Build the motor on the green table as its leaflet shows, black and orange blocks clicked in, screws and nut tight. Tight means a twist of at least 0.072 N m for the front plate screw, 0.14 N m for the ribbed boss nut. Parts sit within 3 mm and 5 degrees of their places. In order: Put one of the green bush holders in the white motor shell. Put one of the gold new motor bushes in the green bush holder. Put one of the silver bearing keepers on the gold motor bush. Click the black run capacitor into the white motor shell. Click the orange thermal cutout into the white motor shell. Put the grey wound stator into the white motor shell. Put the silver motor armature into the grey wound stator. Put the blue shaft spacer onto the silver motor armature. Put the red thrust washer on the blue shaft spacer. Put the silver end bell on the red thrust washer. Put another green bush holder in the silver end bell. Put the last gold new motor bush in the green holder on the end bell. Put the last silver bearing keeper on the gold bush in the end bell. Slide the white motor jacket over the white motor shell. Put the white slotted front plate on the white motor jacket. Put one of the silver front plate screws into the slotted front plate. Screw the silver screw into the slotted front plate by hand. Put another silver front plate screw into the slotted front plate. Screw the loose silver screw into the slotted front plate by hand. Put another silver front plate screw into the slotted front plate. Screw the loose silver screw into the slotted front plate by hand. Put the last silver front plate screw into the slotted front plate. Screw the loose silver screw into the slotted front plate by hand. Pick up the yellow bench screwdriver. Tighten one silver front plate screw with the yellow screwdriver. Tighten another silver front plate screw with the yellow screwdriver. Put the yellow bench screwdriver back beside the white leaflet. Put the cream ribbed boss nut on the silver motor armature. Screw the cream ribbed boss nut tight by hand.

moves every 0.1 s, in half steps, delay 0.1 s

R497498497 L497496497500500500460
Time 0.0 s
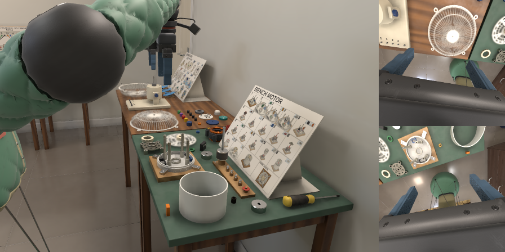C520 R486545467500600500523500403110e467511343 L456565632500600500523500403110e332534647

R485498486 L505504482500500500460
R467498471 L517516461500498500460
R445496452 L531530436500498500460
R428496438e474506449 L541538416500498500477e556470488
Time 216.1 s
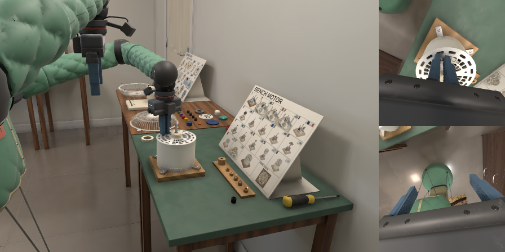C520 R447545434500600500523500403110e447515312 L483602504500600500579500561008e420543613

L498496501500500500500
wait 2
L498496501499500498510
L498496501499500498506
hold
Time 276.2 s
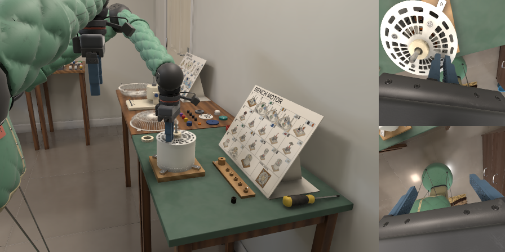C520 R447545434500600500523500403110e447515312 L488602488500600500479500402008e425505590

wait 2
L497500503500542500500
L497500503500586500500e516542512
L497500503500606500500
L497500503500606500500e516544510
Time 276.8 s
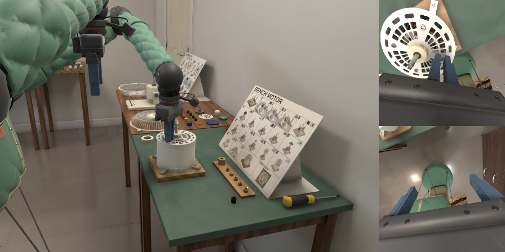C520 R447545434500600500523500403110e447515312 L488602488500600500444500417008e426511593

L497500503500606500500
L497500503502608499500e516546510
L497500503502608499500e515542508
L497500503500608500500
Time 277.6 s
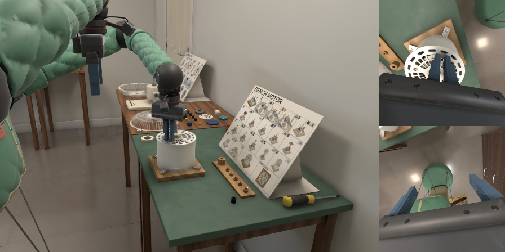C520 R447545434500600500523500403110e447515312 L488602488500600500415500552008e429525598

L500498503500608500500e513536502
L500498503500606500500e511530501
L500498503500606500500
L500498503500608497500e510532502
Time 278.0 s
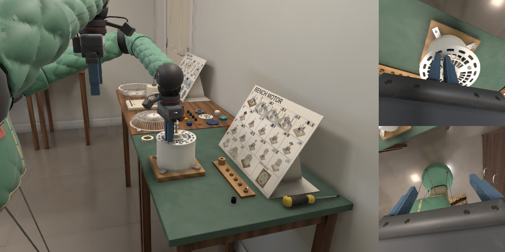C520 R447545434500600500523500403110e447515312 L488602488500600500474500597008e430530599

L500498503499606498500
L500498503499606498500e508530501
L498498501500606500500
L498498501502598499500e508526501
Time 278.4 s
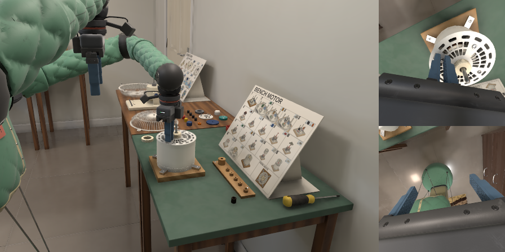C520 R447545434500600500523500403110e447515312 L488602488500600500548500588008e431535600

L498498501499566498500
hold
L498498501500504500500
hold
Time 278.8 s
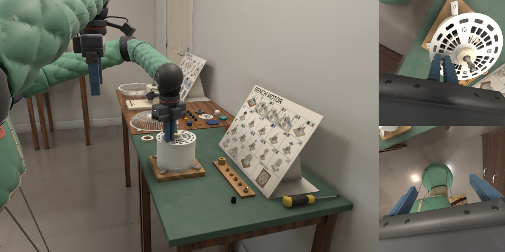C520 R447545434500600500523500403110e447515312 L488602488500600500577500564008e431537600

hold
L498498501499500498510
L498498501499500498506
hold
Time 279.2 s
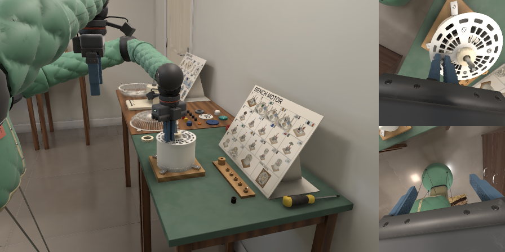C520 R447545434500600500523500403110e447515312 L488602488500600500577500563008e431537600

hold
L498498501500492500500
L497498503500454500500e503496495
L497496503500414500500e502484490
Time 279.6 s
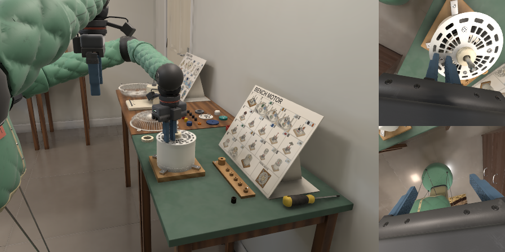C520 R447545434500600500523500403110e447515312 L488602488500600500574500568014e431537600

L496496501500392500500
L497496500500386500500e502482490
L498498501500384500500
L498496501500386500500e501476489
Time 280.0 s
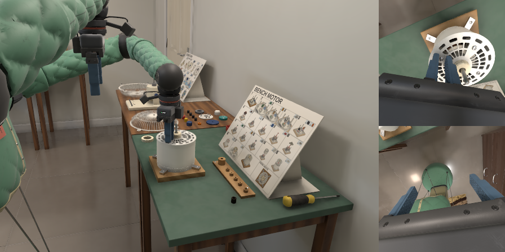C520 R447545434500600500523500403110e447515312 L488602488500600500507500600014e430531599

L497496503500384500500
L497496500500384500500e501474486
L497498500500384500500
L497496500500386500500e501474486
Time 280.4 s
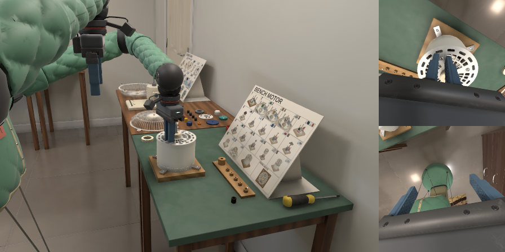C520 R447545434500600500523500403110e447515312 L488602488500600500432500573014e429525598

L497498503500384500500
L497496503500384500500e498472486
L497498503500386500500
L498494501500386500500e500470482
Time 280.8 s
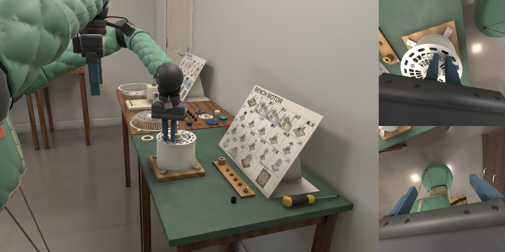C520 R447545434500600500523500403110e447515312 L488602488500600500400500499014e427519596

L498498501500384500500
L497496500500388500500e499468480
L497498500500386500500
L498496501500386500500e497464476
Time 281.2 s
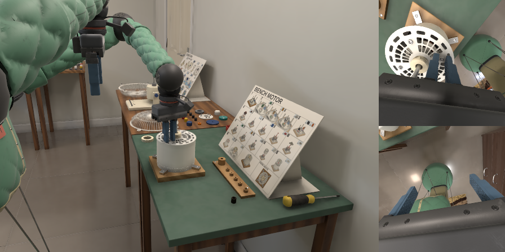C520 R447545434500600500523500403110e447515312 L488602488500600500433500426014e426511592

L497496503500386500500
L497496503500384500500e496462474
L498498501499386498500
L498496501499386498500e496460469
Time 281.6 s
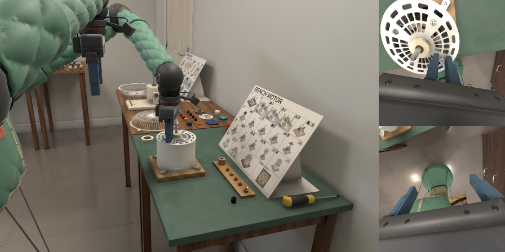C520 R447545434500600500523500403110e447515312 L488602488500600500509500400014e424501587

L497498503500388500500
L497496500500386500500e496456459
L497496500500384500500
L498494501500386500500e493454453
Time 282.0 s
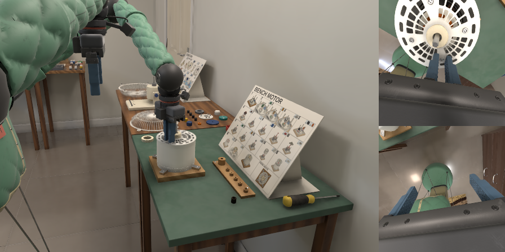C520 R447545434500600500523500403110e447515312 L488602488500600500578500438014e421491580

L497496503500384500500
L497496503500394500500e495456449
L497498503500432500500
L498496501499472498500
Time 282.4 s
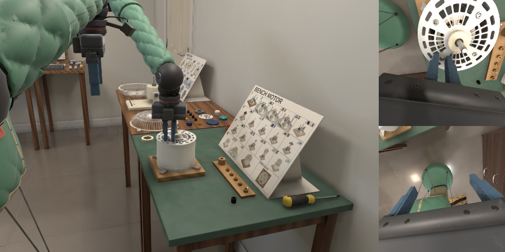C520 R447545434500600500523500403110e447515312 L488602488500600500599500511014e418481571

hold
L497498503500500500486
hold
hold
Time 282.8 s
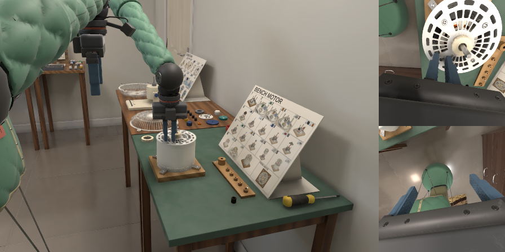C520 R447545434500600500523500403110e447515312 L488602488500600500599500516012e418481571

hold
L498496501500508500500
L497496500499548498500
L497498500499590498500e524554540
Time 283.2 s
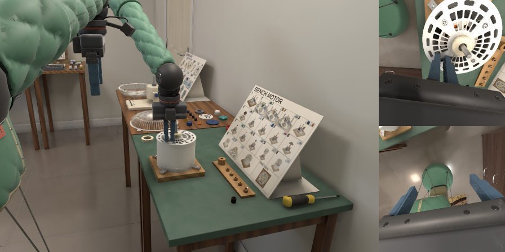C520 R447545434500600500523500403110e447515312 L488602488500600500599500510008e418483573

L497498500500612500500
L497498500500616500500e527568543
L497498500498616501500e526568541
L497498500498618501500
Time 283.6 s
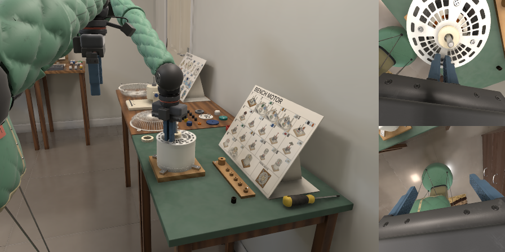C520 R447545434500600500523500403110e447515312 L488602488500600500578500438008e422494582

L497498500500620500500e525564534
L496498501500616500500e521558527
L496498501500616500500e520556523
L496498501498614501500
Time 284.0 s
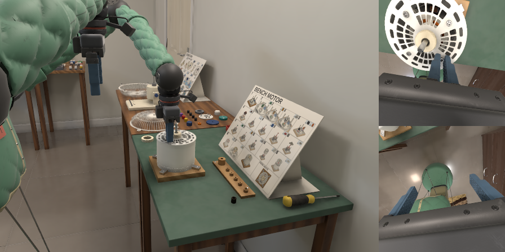C520 R447545434500600500523500403110e447515312 L488602488501600500506500400008e424504589

L496498501498618501500e520556520
L497498503501618502500
L497498503502616499500e518548511
L497498503500618500500
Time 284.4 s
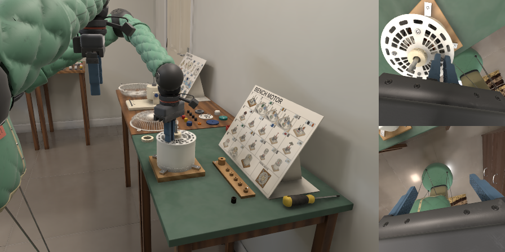C520 R447545434500600500523500403110e447515312 L488602488500600500430500429008e426513593

L497498503500616500500e515544511
L498498504500614500500
L498498504502614499500e514540507
L498498504502616499500e514540504
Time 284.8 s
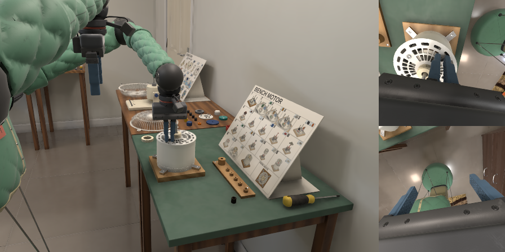C520 R447545434500600500523500403110e447515312 L488602488500600499400500504008e428521596

L498498504502616499500e512536505
L498498504500618500500
L498498504500616500500e513538502
L500498503500614500500
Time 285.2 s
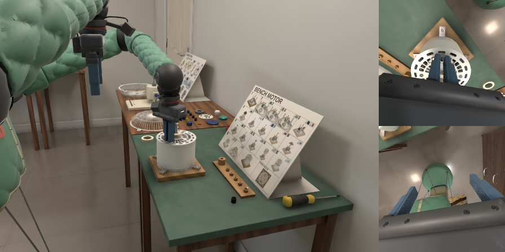C520 R447545434500600500523500403110e447515312 L488602488500600500436500577008e429528598

L500498503502616499500e511532501
L500498503500618497500e510532502
L500498503499614498500
L500498503499616498500e508530501
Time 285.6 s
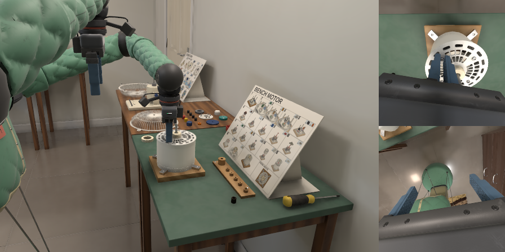C520 R447545434500600500523500403110e447515312 L488602488500600500513500599008e430534600

L500498503500618500500
L500498503502612499500e508528501
L500498500499570498500
L500498500499528498500
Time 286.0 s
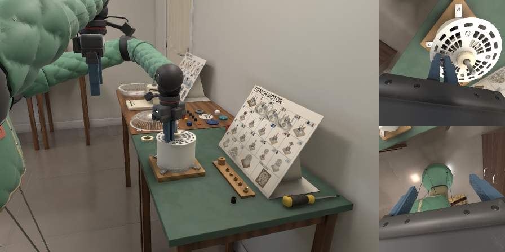C520 R447545434500600500523500403110e447515312 L488602488500600500580500560008e431538600

hold
hold
L498498501500498500510
L498498501500498500506
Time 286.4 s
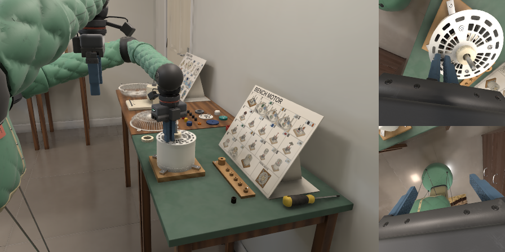C520 R447545434500600500523500403110e447515312 L488602488500600500583500556008e431538600

hold
hold
L498496501499492498500
L498496501499454498500e502494496
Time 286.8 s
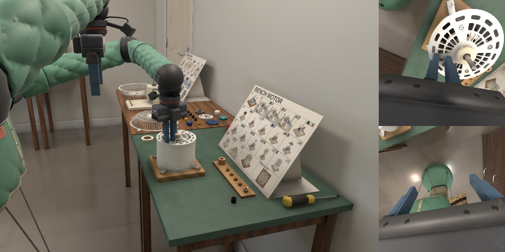C520 R447545434500600500523500403110e447515312 L488602488500600500582500557014e431538600

L496498501500412500500
L496498501500388500500e502482490
L498498501500386500500
L498496501500384500500e501476489
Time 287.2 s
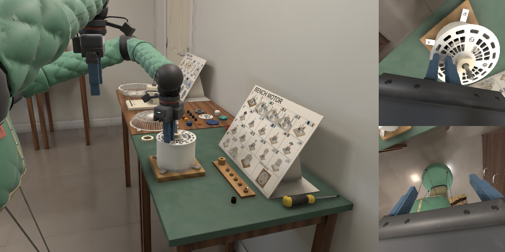C520 R447545434500600500523500403110e447515312 L488602488500600500534500594014e430534600

L498498501500382500500
L497496500500382500500e501476489
L496498501500384500500
L498496501500384500500e501476489
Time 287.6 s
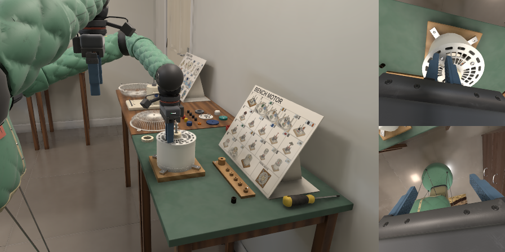C520 R447545434500600500523500403110e447515312 L488602488500600500453500588014e429528598

L498498501500384500500
L498496501500382500500e499474487
L496498501500382500500
L497496503500386500500e498472486
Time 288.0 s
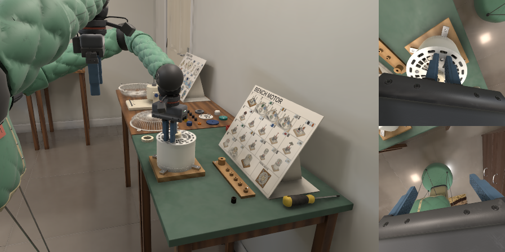C520 R447545434500600500523500403110e447515312 L488602488500600500403500524014e428522596

L498496501500384500500
L498496501500384500500e500470482
L497498500500384500500e499468480
L496496501500382500500
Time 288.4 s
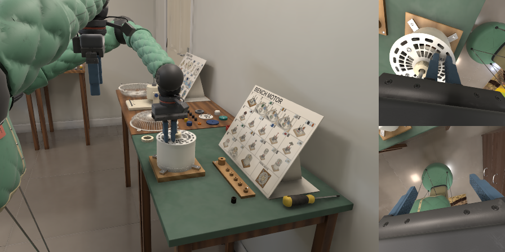C520 R447545434500600500523500403110e447515312 L488602488500600500416500445014e427514593

L498496501500382500500e497466479
L497496503500384500500
L498496501499382498500e496462474
L497498500499384498500
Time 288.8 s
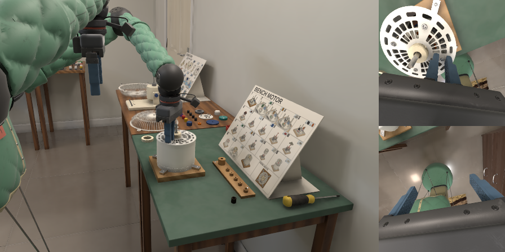C520 R447545434500600500523500403110e447515312 L488602488500600500485500401014e425505589

L498496501500384500500e496460469
L497496503500382500500
L498496501500384500500e497456463
L496498501500386500500
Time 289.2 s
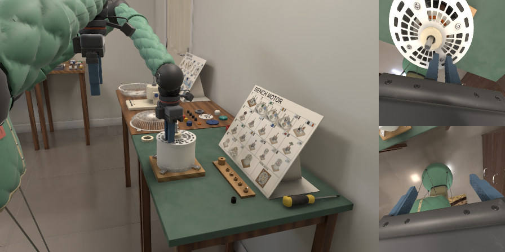C520 R447545434500600500523500403110e447515312 L488602488500600500563500423014e422495583

L498496501500384500500e495454454
L497498503500386500500
L498496501499390498500e492456448
L498496501499430498500
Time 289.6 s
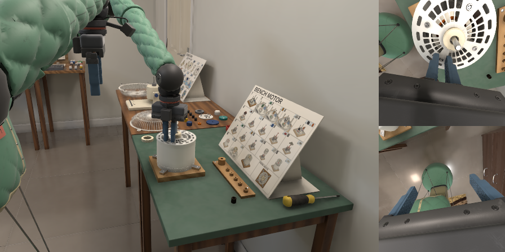C520 R447545434500600500523500403110e447515312 L488602488500600500600500494014e419484574

L498496501500472500500
hold
L497498503500500500486
hold
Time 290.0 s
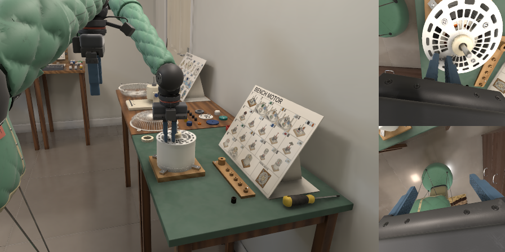C520 R447545434500600500523500403110e447515312 L488602488500600500599500516014e418482572

hold
hold
L498496501500508500500
L498496501500546500500
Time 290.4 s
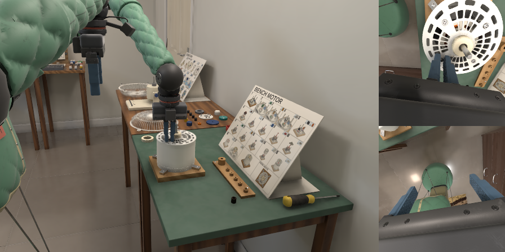C520 R447545434500600500523500403110e447515312 L488602488500600500599500515008e418483573

L498496501499590498500e524552537
L498496501499612498500
L497496500499616498500e526566541
L497496500500614500500
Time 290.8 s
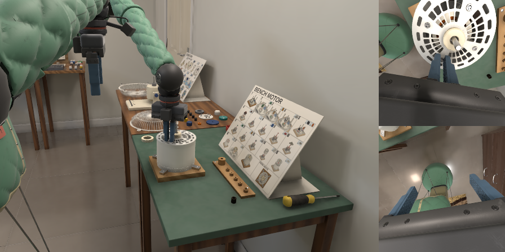C520 R447545434500600500523500403110e447515312 L488602488500600500589500455008e421492581

L497496500500618500500e523562533
L497496500500616500500
L496496501500616500500e521556524
L496496501498616501500
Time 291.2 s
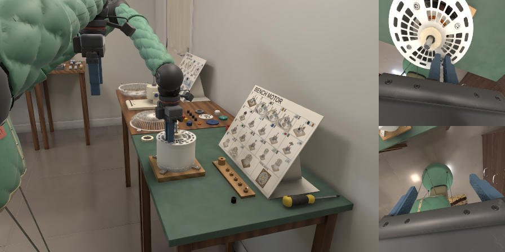C520 R447545434500600500523500403110e447515312 L488602488501600500526500404008e424503588

L496496501498616501500e518554521
L497496503500618500500
L497496503500616500500e517548514
L497496503500616500500
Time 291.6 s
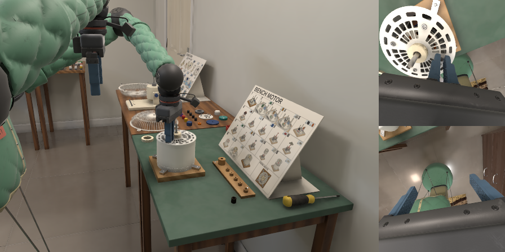C520 R447545434500600500523500403110e447515312 L488602488500600500446500416008e426513593

L497496503500614500500e516544510
L497496503502616499500
L497496503502616499500e515540505
L498496504502618499500e512538505
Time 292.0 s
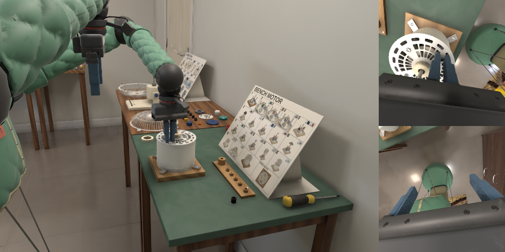C520 R447545434500600500523500403110e447515312 L488602488500600500402500482008e428520596

L498496504500618500500
L498496504500616500500e512538505
L498496504502616499500
L498496504502616499500e511532501
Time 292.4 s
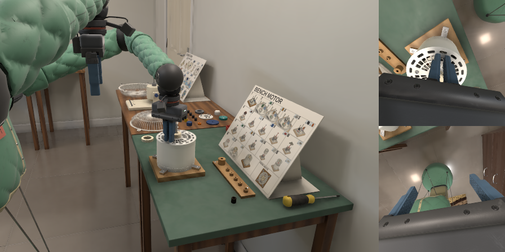C520 R447545434500600500523500403110e447514312 L488602488500600499420500561008e429527598

L500496503502618499500
L500496503500618500500e511532501
L500496503500616500500
L500496503500616497500e508528501
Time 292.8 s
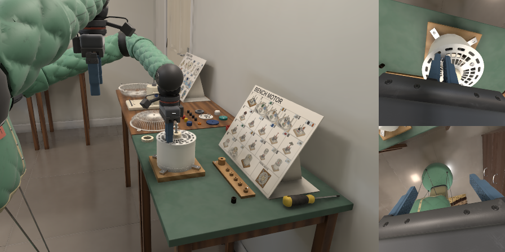C520 R447545434500600500523500403110e447515312 L488602488499600500492500600008e430533600

L500496503500616497500
L500496503499616498500e507528502
L498496501500608500500
L498496501500572500500
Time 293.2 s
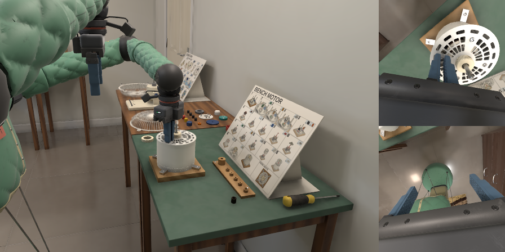C520 R447545434500600500523500403110e447515312 L488602488500600500567500574008e431538601

hold
hold
hold
L498496501499500498510
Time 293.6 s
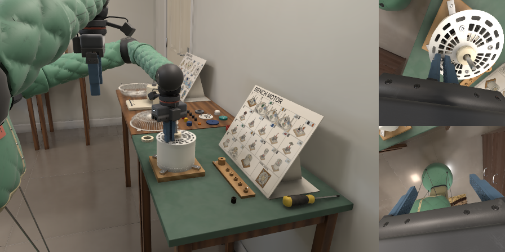C520 R447545434500600500523500403110e447515312 L488602488500600500582500557008e431539601

L498496501499500498506
hold
hold
L497498500500474500500e503494495
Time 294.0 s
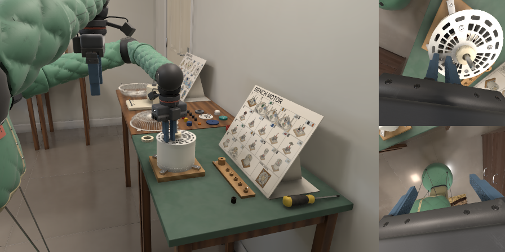C520 R447545434500600500523500403110e447515312 L488602488500600499582500557014e431539601

L497498500500430500500
L498496501500396500500e502482490
L497498503500388500500
L498496501500384500500e501480492
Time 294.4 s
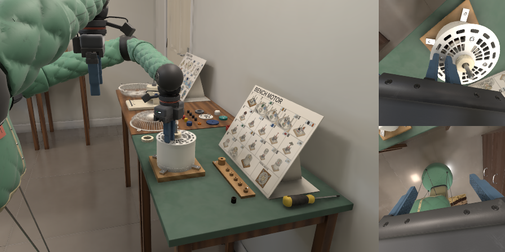C520 R447545434500600500523500403110e447515312 L488602488500600500533500595014e431535600

L498496501500386500500
L498496501500384500500e501476489
L496498501500384500500
L496496501500384500500e501476489
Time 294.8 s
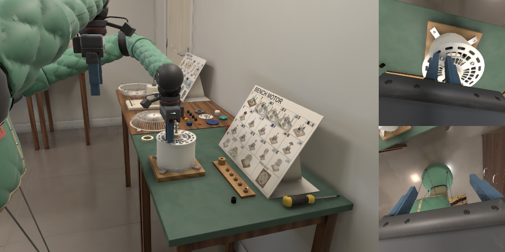C520 R447545434500600500523500403110e447515312 L488602488500600500453500588014e430529599

L497498500500382500500
L498496501500386500500e501474486
L498498501500384500500
L498496501500384500500e498472486
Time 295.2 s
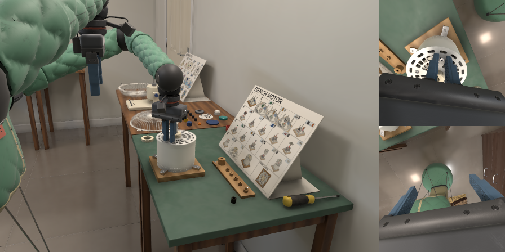C520 R447545434500600500523500403110e447515312 L488602488500600500403500525014e429523597

L497498503500382500500
L497496503500382500500e498468483
L497496503500382500500
L497496500499382498500e499468480
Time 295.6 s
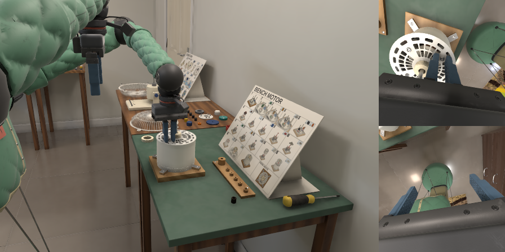C520 R447545434500600500523500403110e447515312 L488602488500600500417500445014e427516594

L497498500500384500500
L498496501500386500500e499466477
L497498503500386500500
L497496503499382498500e496460474
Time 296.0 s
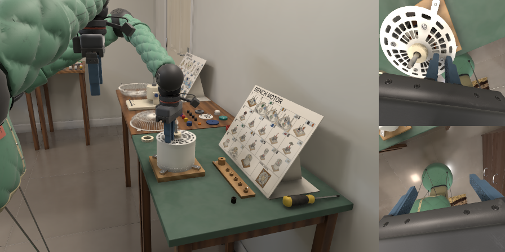C520 R447545434500600500523500403110e447515312 L488602488500600500485500401014e425507591

L497496500499384498500
L497496500500382500500e496460469
L498498501500382500500e495460464
L498496501500384500500e494456463
